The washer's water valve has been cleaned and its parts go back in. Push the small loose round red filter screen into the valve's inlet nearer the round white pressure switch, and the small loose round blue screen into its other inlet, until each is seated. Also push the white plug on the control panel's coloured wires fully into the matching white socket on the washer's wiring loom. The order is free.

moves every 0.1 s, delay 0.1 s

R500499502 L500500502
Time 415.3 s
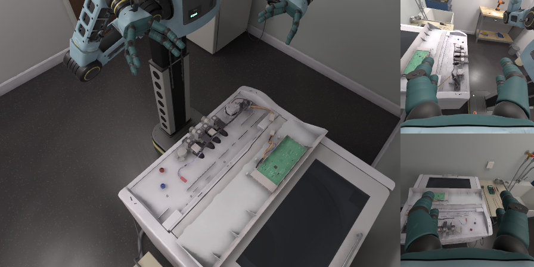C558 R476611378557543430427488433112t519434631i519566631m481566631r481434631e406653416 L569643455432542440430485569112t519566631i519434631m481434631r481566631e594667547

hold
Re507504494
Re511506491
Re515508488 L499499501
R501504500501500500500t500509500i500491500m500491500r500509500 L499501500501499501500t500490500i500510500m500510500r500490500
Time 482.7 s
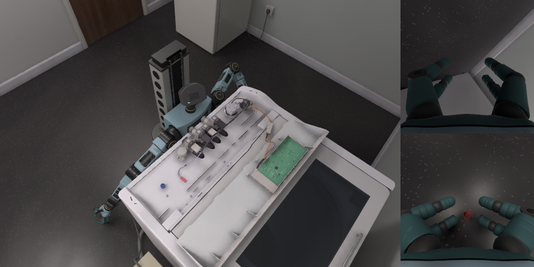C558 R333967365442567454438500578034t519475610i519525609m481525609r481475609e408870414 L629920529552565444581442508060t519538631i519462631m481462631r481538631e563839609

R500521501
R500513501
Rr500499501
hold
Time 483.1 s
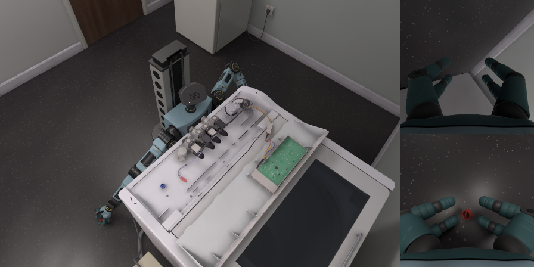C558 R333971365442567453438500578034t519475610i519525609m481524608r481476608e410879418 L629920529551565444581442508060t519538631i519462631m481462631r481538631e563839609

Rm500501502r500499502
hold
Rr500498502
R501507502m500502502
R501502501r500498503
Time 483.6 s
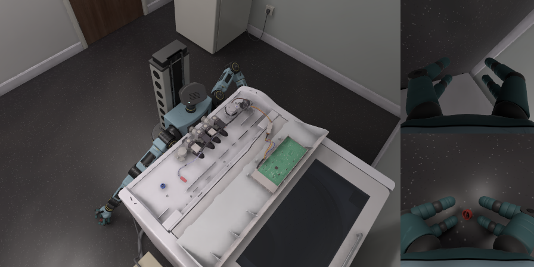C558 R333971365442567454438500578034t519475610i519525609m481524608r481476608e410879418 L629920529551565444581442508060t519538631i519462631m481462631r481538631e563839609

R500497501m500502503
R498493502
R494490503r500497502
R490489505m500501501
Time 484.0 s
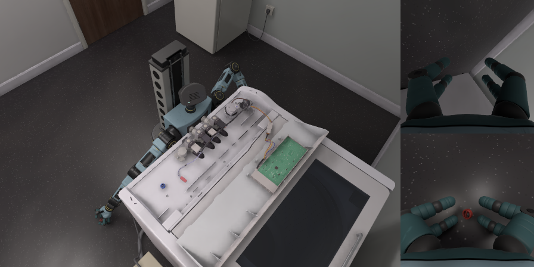C558 R333970366442567454438500578034t519475610i519525609m481526611r481475611e409876416 L629920529552565444581442508060t519538631i519462631m481462631r481538631e563839609

R489492506m500499499r500500499
R489496506
R489498506
R491499505r500501499
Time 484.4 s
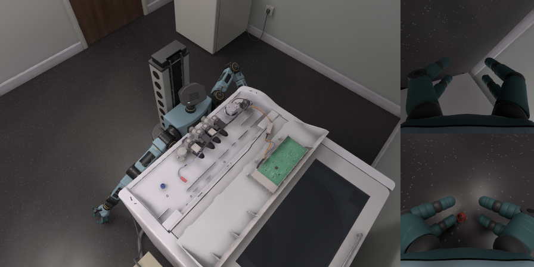C558 R330968367442567454438500578034t519475610i519525609m481526611r481474610e408875417 L629920529552565444581442508060t519538631i519462631m481462631r481538631e563839609

R493499504m500500499
R494500503
R494500503
R495500503
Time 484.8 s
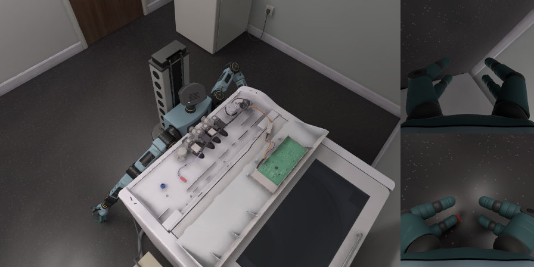C558 R328968369442567454438500578034t519475610i519525609m481525610r481475610e407877419 L629920529552565444581442508060t519538631i519462631m481462631r481538631e563839609

R496500502
R497500502
R498497501i500499499m500498499r500502499
R499492500t500502499i500496498m500495498r500504498
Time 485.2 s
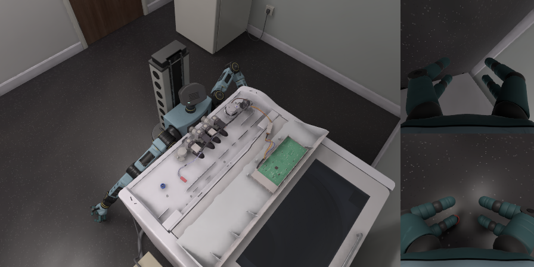C558 R326968369442567454438500578034t519475610i519525609m481525609r481475610e407878420 L629920529552565444581442508060t519538631i519462631m481462631r481538631e563839609

R502490496501500499500t500500499i500499500m500499500r500501500
R507492492503500497500t500502499i500496499m500497499r500503499
R511496489504500495500i500499500m500499500r500501500
R511499490504500495500t500503499i500497499m500497499r500503499
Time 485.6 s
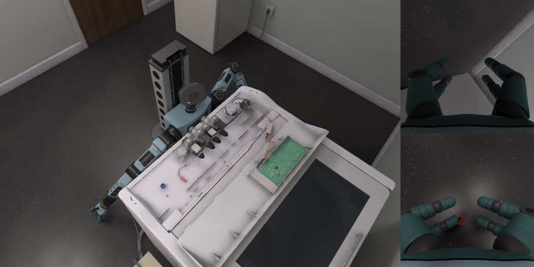C558 R327966369442568454438500578031t519476609i519522609m481522608r481477609e406874418 L629920529552565444581442508060t519538631i519462631m481462631r481538631e563839609

R509499492503500496500t500501500i500499500m500499500r500501500
R506499494i500501501m500501501r500500501
R504499496501500498500r500499501
R503499497
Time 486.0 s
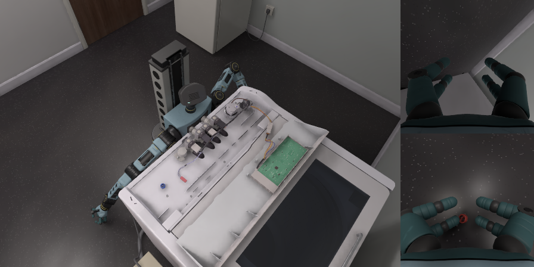C558 R330965366446572457438500578027t519478609i519521609m481521608r481479609e406872417 L629920529552565444581442508060t519538631i519462631m481462631r481538631e563839609

hold
hold
R501500500
hold
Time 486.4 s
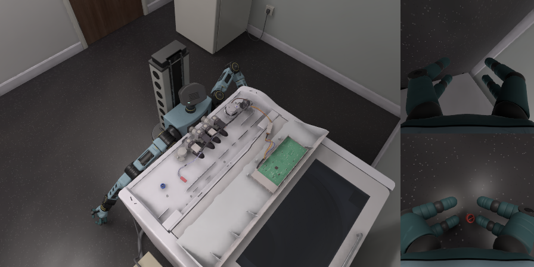C558 R330965365446573457438500578028t519478609i519522609m481522609r481478609e406872417 L629920529552565444581442508060t519538631i519462631m481462631r481538631e563839609

hold
hold
hold
hold
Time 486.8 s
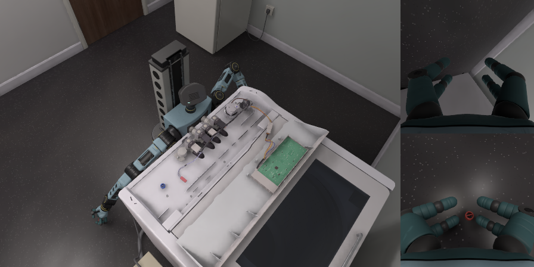C558 R330965365447573457438500578028t519478609i519522609m481522609r481478609e406872417 L629920529552565444581442508060t519538631i519462631m481462631r481538631e563839609

hold
R498502501497503503500
R495503502495505507500
R493504500493507511500
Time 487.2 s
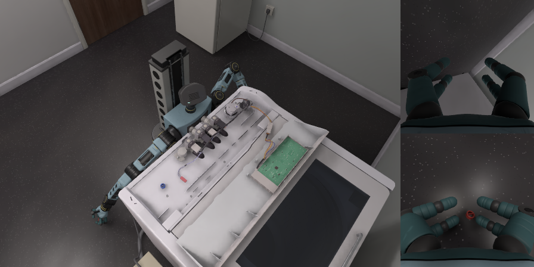C558 R330966365446572457438500579028t519478609i519522609m481522609r481478609e406872417 L629920529552565444581442508060t519538631i519462631m481462631r481538631e563839609

R492505498492508513500
R493507498493507512500
R496510497495505508500e510538519
R501511498497502504500e504531522
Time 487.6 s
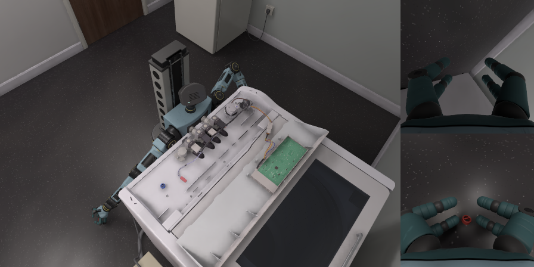C558 R327967366434562457445499583028t519478609i519522609m481522609r481478609e412881417 L629920529552565444581442508060t519538631i519462631m481462631r481538631e563839609

Re501519516
R502504501499500500500
hold
hold
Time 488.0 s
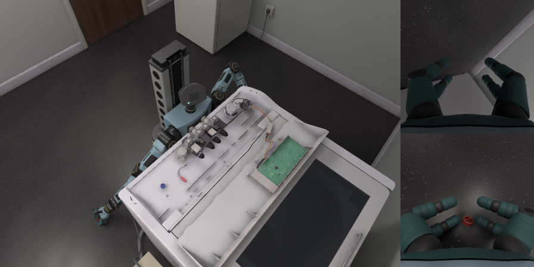C558 R328970365432559457446499584028t519478609i519522609m481522609r481478609e413888423 L629920529552565444581442508060t519538631i519462631m481462631r481538631e563839609

R500500500
hold
hold
hold
hold
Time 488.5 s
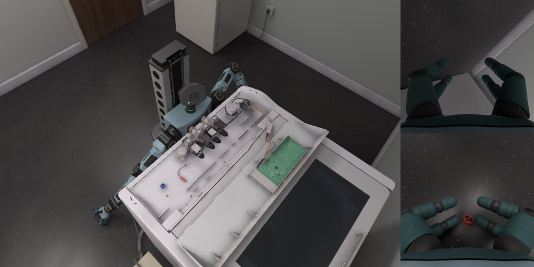C558 R328970365432559457446500584028t519478609i519522609m481522609r481478609e413889423 L629920529552565444581442508060t519538631i519462631m481462631r481538631e563839609

hold
R499499500
R499500501t500505500i500495500m500495500r500505500
hold
Rt500505500i500495500m500495500r500505500
Rt500505500i500495500m500495500r500505500
Rt500505500i500495500m500495500r500505500
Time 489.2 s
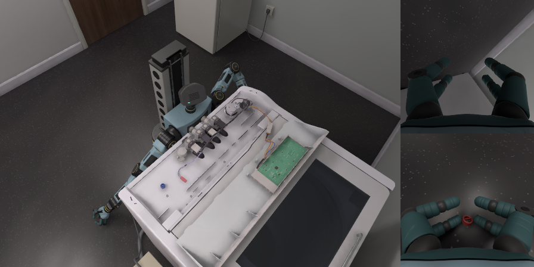C558 R327970365432559457446500584019t519483609i519518609m481518609r481483609e413889424 L629920529552565444581442508060t519538631i519462631m481462631r481538631e563839609

Rt500505500i500495500m500495500r500505500
Rt500505500i500495500m500501500r500499500
Rt500505500i500495500m500501499
Rt500505500i500495500r500499499
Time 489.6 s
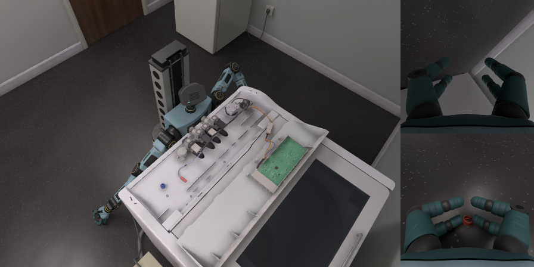C558 R327970365432559457446500584008t519489609i519512609m481516610r481485610e413889424 L629920529552565444581442508060t519538631i519462631m481462631r481538631e563839609

Rt500505500i500495500
Rt500504500i500495500
Rt500500499i500499499m500498499r500503499
Ri500499498m500497499
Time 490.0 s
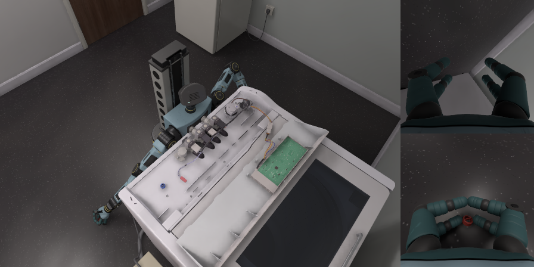C558 R327970365432559457446500584000t519494609i519507610m481517609r481484609e413889424 L629920529552565444581442508060t519538631i519462631m481462631r481538631e563839609

hold
Rt500502499i500497498m500495498r500505498
Rt500503499i500496498m500495498
hold
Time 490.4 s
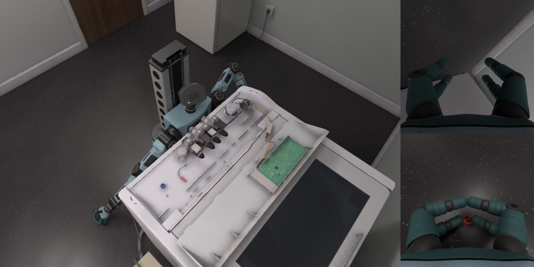C558 R327970365432559457446500584000t519493608i519507608m481515609r481485609e413889424 L629920529552565444581442508060t519538631i519462631m481462631r481538631e563839609

Rt500501500i500499499m500497499r500503499
hold
R499498501
R499496501e500488488
